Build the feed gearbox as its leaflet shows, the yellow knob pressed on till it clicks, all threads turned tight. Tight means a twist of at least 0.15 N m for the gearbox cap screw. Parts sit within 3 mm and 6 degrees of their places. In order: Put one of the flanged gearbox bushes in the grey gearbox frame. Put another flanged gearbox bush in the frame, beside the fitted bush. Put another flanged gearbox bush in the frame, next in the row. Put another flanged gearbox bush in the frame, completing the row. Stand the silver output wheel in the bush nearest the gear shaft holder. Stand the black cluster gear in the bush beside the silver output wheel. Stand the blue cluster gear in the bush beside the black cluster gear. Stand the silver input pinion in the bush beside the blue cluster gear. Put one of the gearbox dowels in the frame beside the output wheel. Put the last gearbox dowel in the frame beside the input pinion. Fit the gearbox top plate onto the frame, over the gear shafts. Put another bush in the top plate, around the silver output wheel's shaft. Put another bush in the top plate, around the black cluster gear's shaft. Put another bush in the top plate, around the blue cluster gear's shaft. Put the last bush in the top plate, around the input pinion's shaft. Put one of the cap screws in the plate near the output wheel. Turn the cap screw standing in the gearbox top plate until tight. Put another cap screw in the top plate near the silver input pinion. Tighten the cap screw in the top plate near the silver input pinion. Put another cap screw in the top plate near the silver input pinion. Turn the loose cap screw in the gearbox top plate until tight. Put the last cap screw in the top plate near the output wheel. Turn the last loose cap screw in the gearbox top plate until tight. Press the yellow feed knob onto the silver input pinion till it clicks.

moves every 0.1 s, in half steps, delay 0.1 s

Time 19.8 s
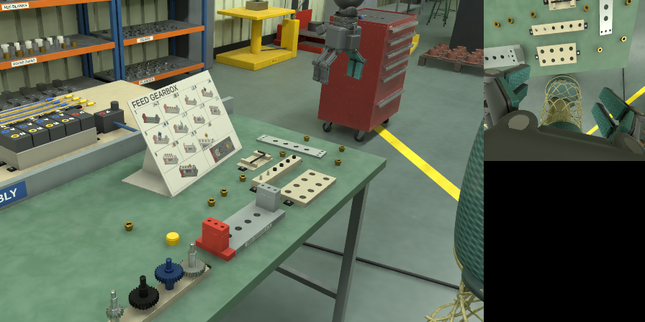C526 R570590573499600500585501552112e680483571

hold
B498500503
B494500512
B488500525
R498498494 B482499538
B476499549
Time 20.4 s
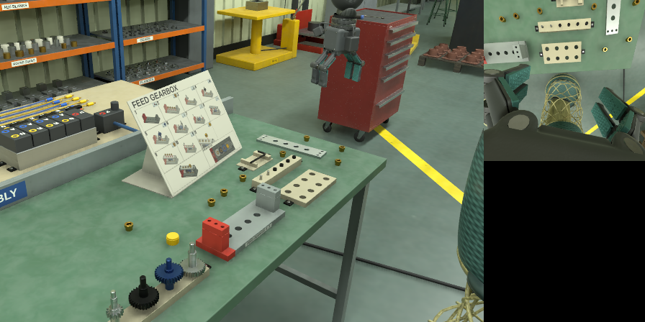C526 R566590561499600500581501558112e676483567

R499500496 B471499557
B467498564
B465498572
B463497574
R499500498 B462497576
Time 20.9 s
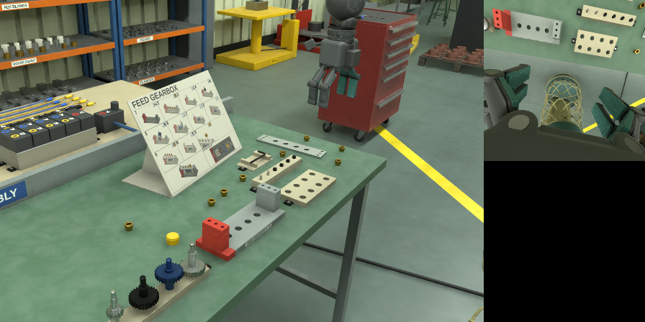C526 R558590522499600500567501574112e665483554

B462497575
B463497572
B465498567
B469498560
B473498554
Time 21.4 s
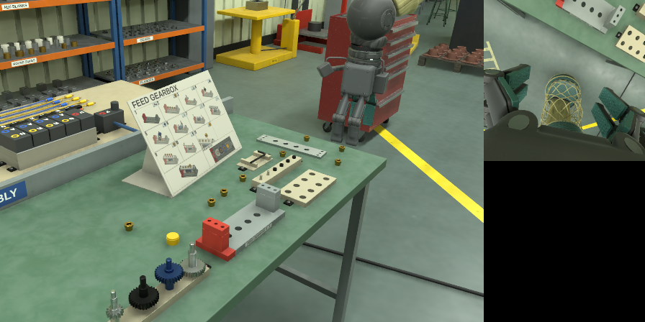C526 R562590468499600500542500591112e654483527

B478499544
R500500503 B484499531
B490499520
B496500509
R498500504 B505500502
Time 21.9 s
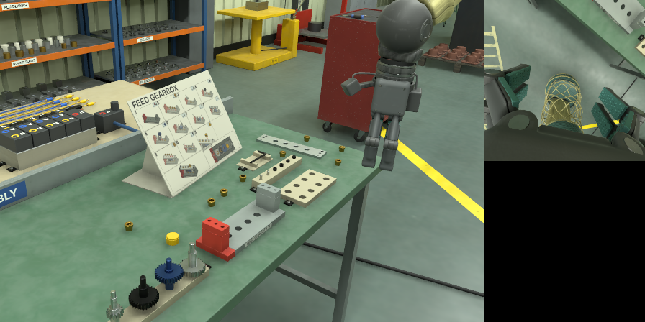C526 R567589449499600500532501595112e653482518

B516500501
B528500503
B539500505
B548500505
B555500504
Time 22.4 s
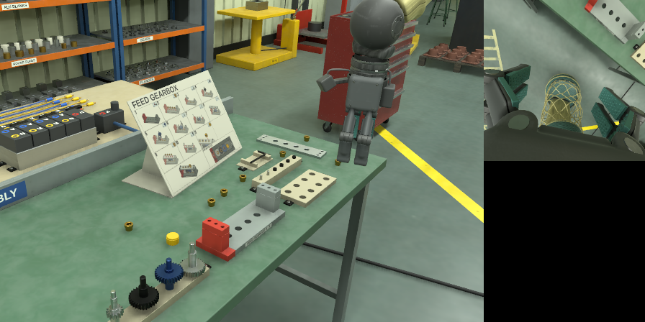C526 R551589455499600500532501595112e637482524

B561500504
B564500504
B564500504
B563500504
B559500503
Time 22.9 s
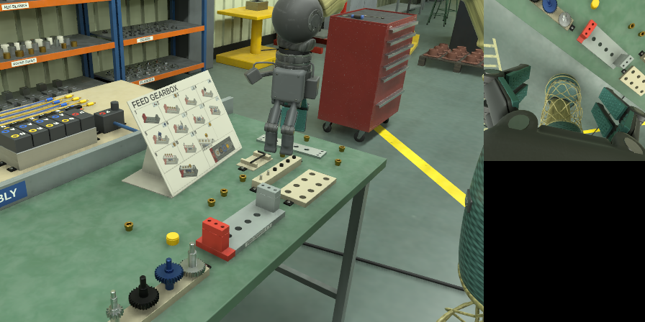C526 R518590463499600499531501595112e603483534

R502500499 B553500503
B545500503
B535500502
B524500501
B513500500
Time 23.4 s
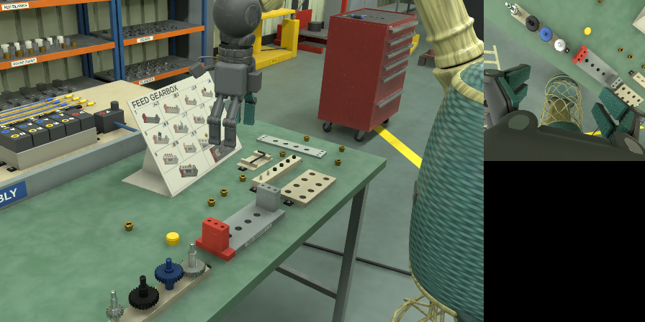C526 R498590468500600499530501595112e584483539

hold
hold
hold
hold
hold
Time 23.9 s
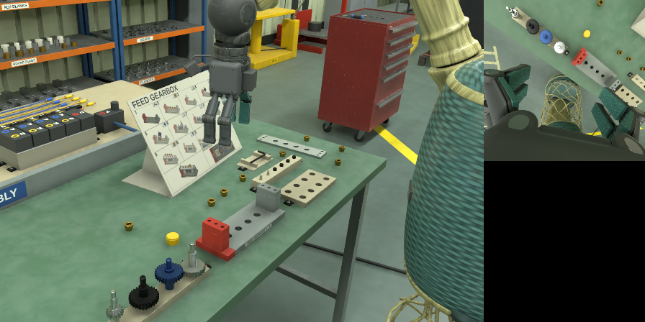C526 R496590469499600499530501595112e580483540

hold
hold
hold
R498498501
R495488512
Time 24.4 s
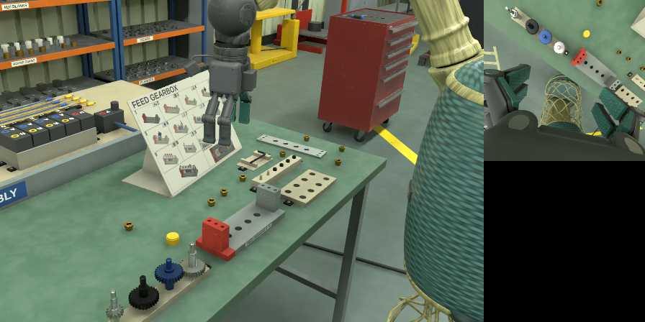C526 R496590469499600499530501595112e581483540

R486478527
R474480553
R462486579
R456494591e492518556
R455498595e489522556
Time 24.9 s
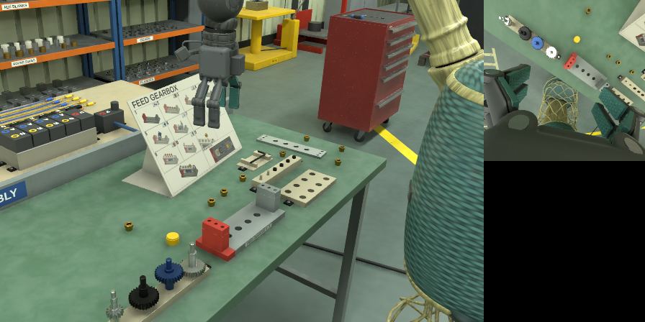C526 R490585483499600499530501595112e581484547

R453500594e490522550
R453500594e490524547
R453498594
R453500597
R453500594
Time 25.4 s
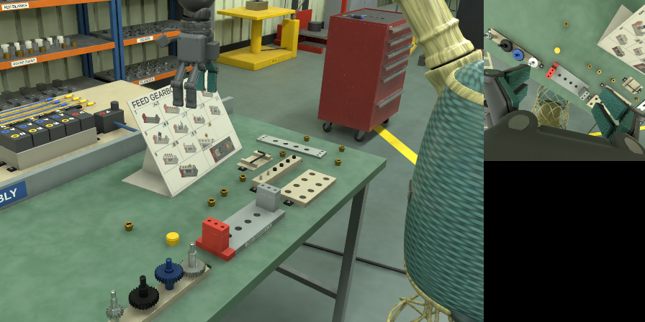C526 R476585509500600499530501595112e578490561

R455500593e487528540
R455500593e484530540
R453500597e483530535
R453500594e482530531
R452498592e480532529
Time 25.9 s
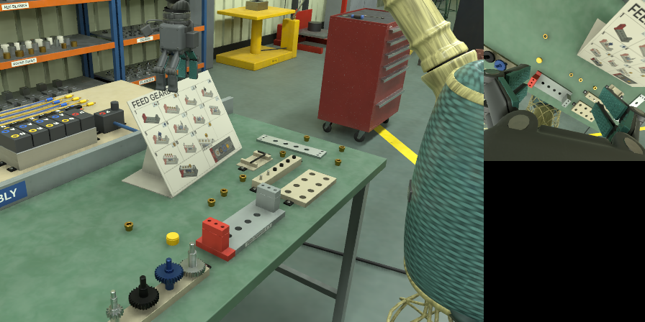C526 R463585535500600499530501595112e574498572

R453500594e478532526
R453500594e476534525
R453500594502500499500e474536522
R453500594e471538519
R453502594e470540517
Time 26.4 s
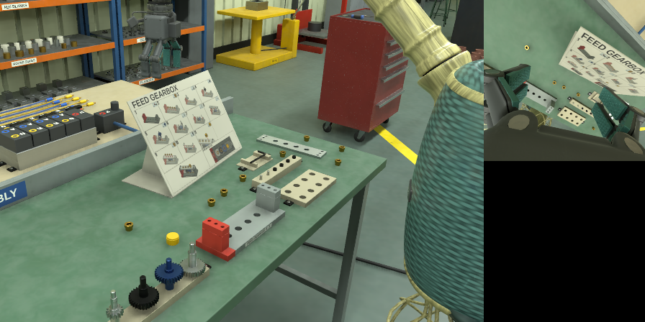C526 R450585561501600499530500595112e568508580

R455504590e470542514
R462508576
R471512558
R481510534501500502500
R492508512
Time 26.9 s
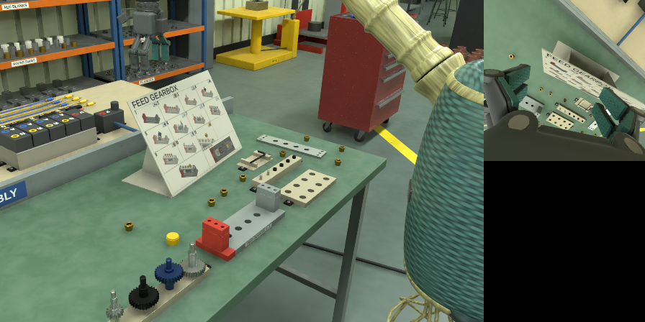C526 R440588582501600500530500595112e560519583

R498504501
hold
hold
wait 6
R500500497
hold
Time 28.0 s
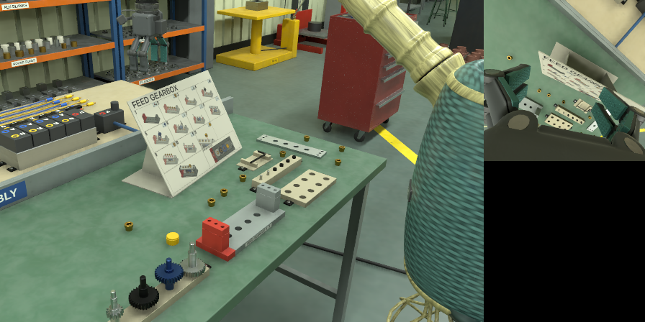C526 R439588583500600500530500595112e559520583

hold
hold
R500488500
R500478500
R500474497
R500478497
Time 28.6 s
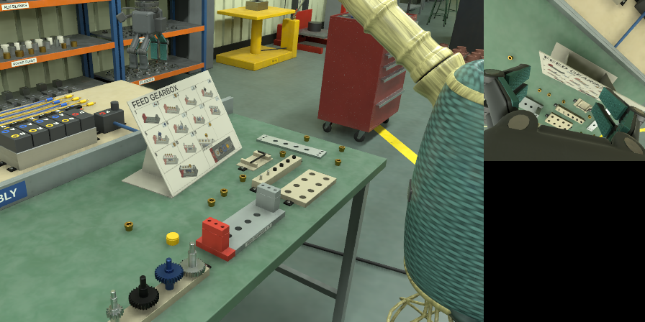C526 R439586583500600500530500595112e559519583

R499486498
R500494500
hold
hold
hold
R500506500e500510503
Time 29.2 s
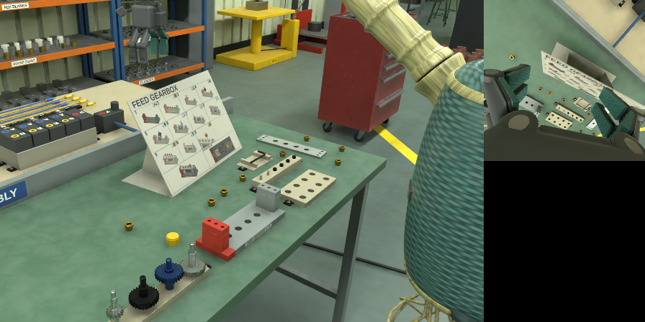C526 R439583582500600500530500595112e559518582

R500518500e500522503
R500532500e501534502
R499542498e500540500
R500552497e498542501
R502548499e501540502
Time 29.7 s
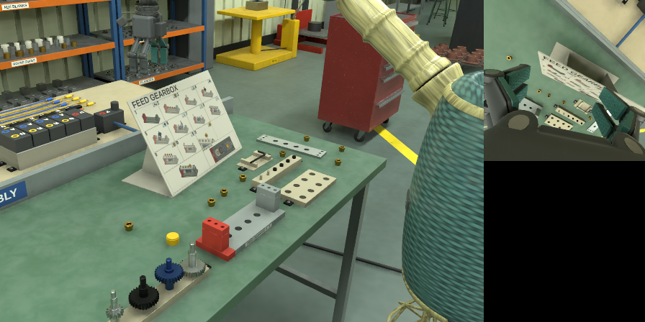C526 R439591582500600500530500595112e559525583

R500540500e501540502
R500536500e500540500
R500540500e500540500
R500538497e500540500
R500536497e500540500
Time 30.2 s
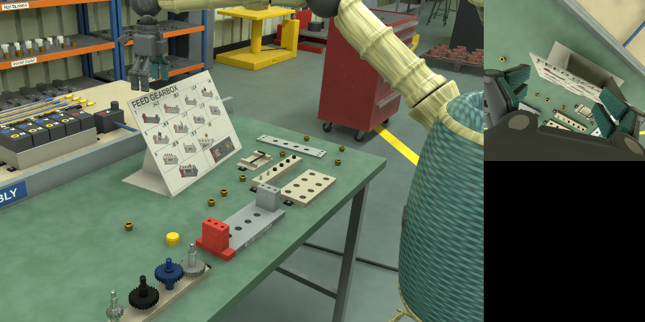C526 R439603582500600500530500595112e559536583

R500540500e500540500
R500540500e500540500
R500540500e500540500
R500540497e500540500
R499550496e500544503
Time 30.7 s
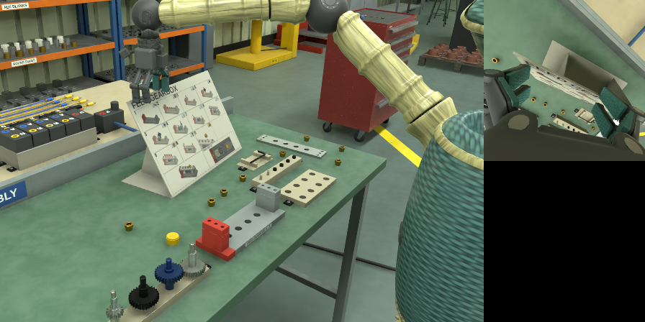C526 R439612583499600502530498595110e559548582

R496560495e499550506
R496566495e496552508
R496568495e495542512
hold
hold
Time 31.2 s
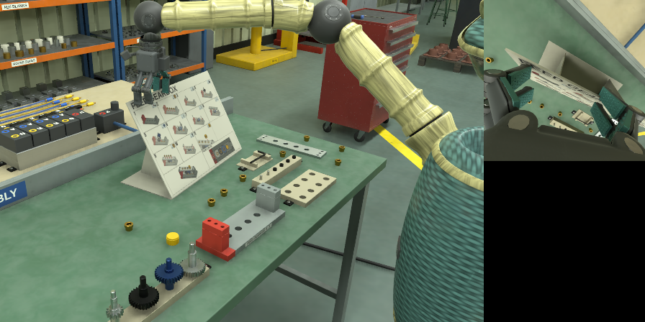C526 R440612583498600505528496596110e560553580

R495558494
R496522493488502495500
R504484492486498496500
R529470481487494497500
R561468470492488499460e555468532
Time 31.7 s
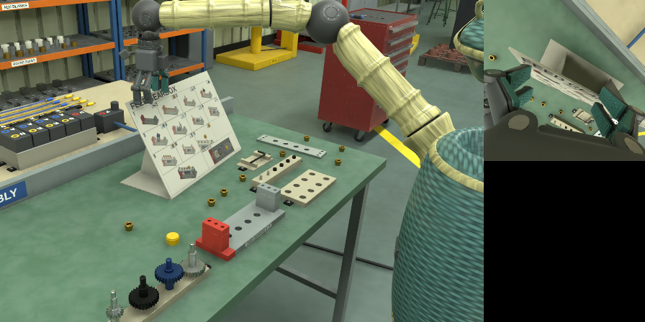C526 R440611582500600502526498597111e560553580

R582480458494486499460
R586496454494484499460
R588510450496482498460
R591516450496482498474e572474536
R588526452497482500500e566484539
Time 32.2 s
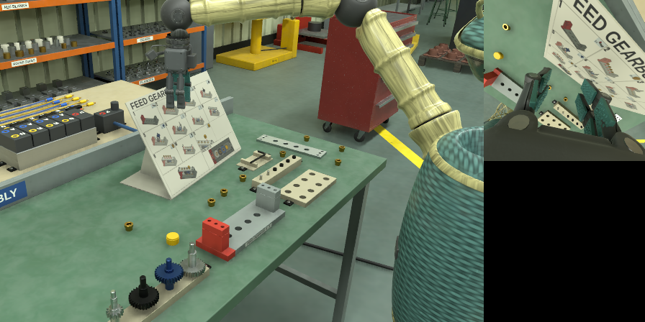C526 R463609570500600499511501599045e579542588

R584538453497480500500e561490535
R578552456497480497500e550498531
R570562459497482497500e537504529
R561574464496482498500e527510529
R552584469497482500500e514518530
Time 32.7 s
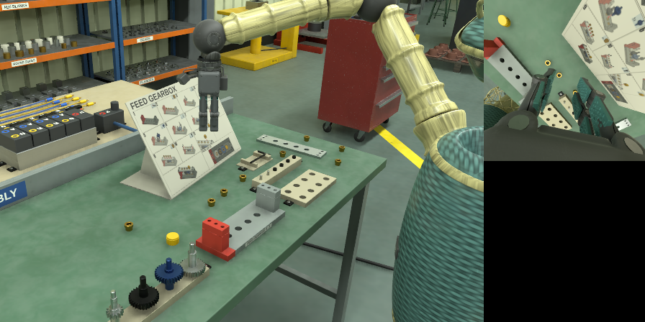C526 R485624558500600496492504600042e596540599

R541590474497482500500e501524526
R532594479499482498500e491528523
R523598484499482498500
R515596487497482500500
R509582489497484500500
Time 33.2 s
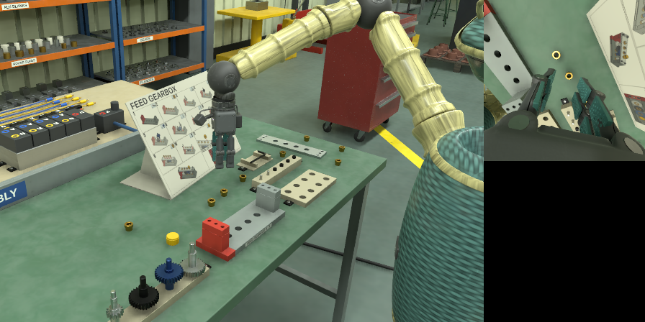C526 R494650553502600495475505597042e593547604

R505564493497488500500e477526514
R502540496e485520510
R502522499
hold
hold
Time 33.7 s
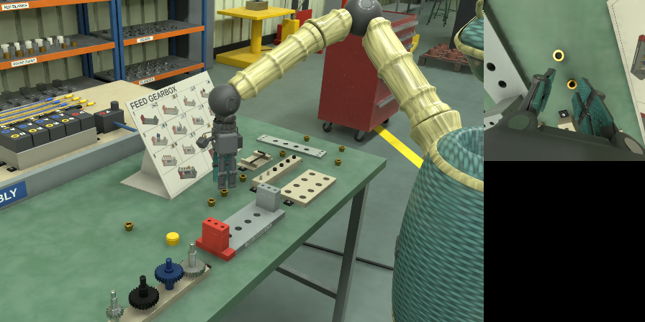C526 R494660552502600494470506595042e589551606

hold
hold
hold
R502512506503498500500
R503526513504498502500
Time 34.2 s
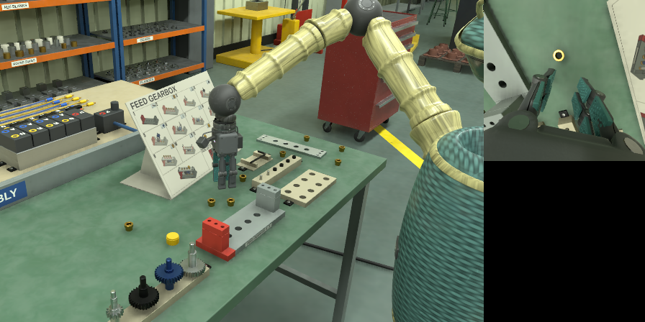C526 R494660552502600494470506595042e589551606

R502536514505498503500
R502536512507498502500
R501526504
R500516500e494508505
Re498508507
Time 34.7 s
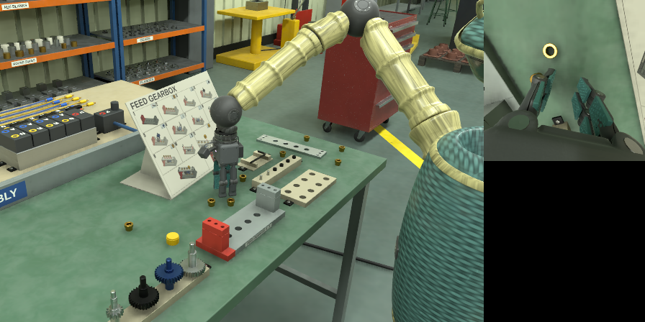C526 R495668555501600499468501595042e587552605

hold
hold
R502498499500500500460
R500500500500500500460
R500500500500500500461
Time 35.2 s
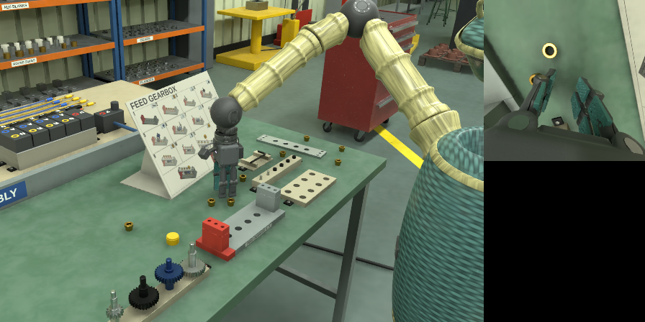C526 R495669555501600499468502595030e587553606

hold
hold
hold
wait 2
R500500500500500500540
R500500500500500500540
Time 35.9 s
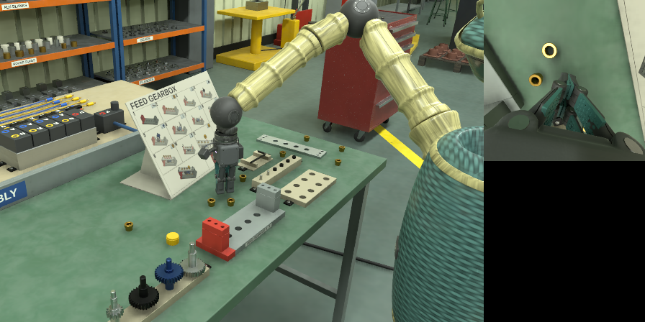C526 R495669555501600499468502595000e587553606

R500500500500500500540
R502500499500500500521
hold
hold
hold
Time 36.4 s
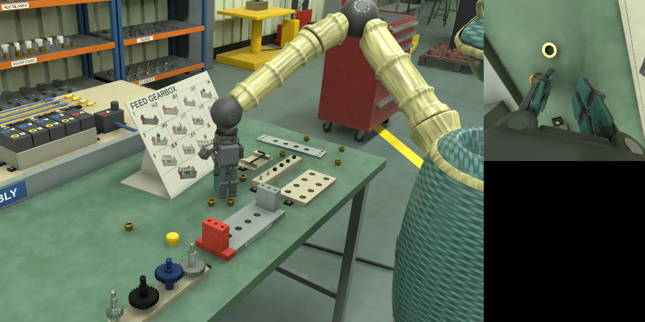C526 R495669555501600498468502595042e587553606

hold
R499488498
R499476498
R500472500
R500474500
R500480500
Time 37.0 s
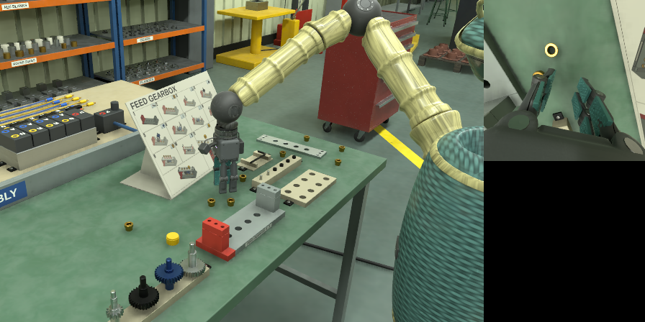C526 R495664555501600499468502595042e589551606

R500488500
hold
hold
hold
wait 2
R502484493
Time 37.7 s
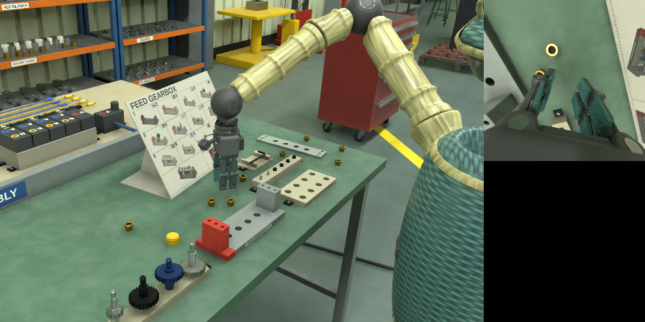C526 R495662555501600498468502595042e590550605

R506472482
R515474456e505484488
R523486437
R521506444
R515520462501500502500
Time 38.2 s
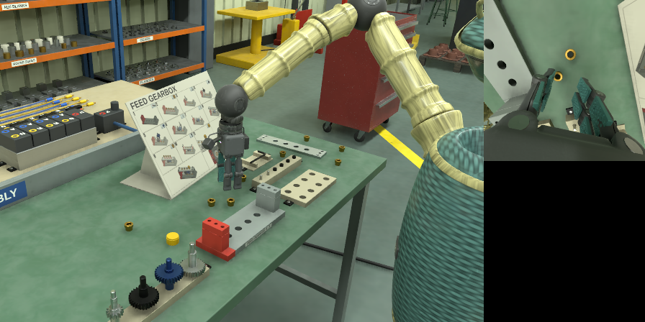C526 R499658544500600499468501595042e590546601

R507524481
R502516496
R500508500
hold
hold
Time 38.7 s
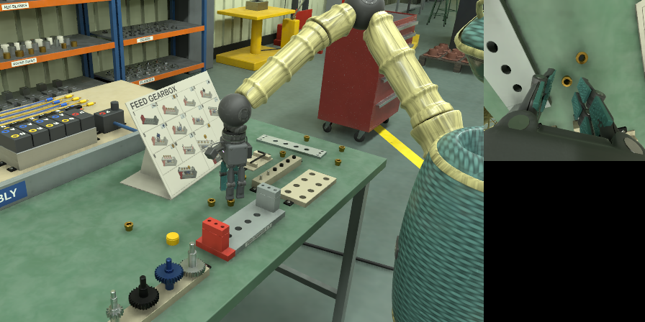C526 R500662542500600499468501595042e588545599

hold
hold
R500510503
R499520506
R498528507e487514506
R498528504e487514506
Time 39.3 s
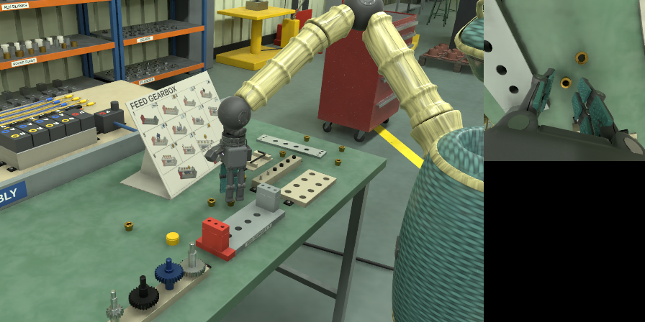C526 R500665543500600499468501595042e587546599

R500520500
R500510497
hold
R500500500
R500500500500500500460
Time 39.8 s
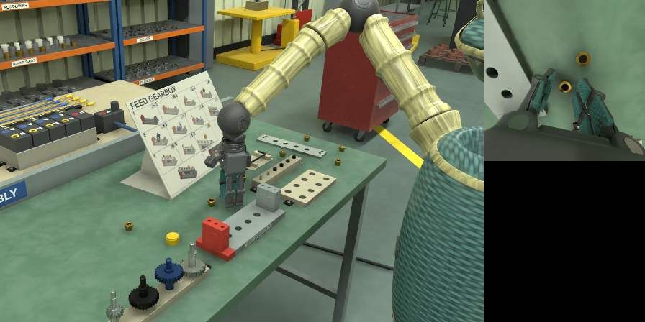C526 R500669543500600499468501595042e585548600

R500498500500500500460
R500498500500500500460
hold
hold
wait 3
R500480497500494500500
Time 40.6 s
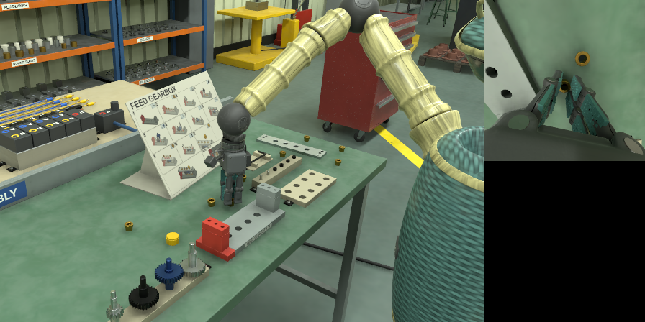C526 R500669543500600499468501595018e585548600

R499460490499488498500
R499444464500480500500e509490495
R497444437500472500500
R498460413500466500500
R498480398500464500500e457492458
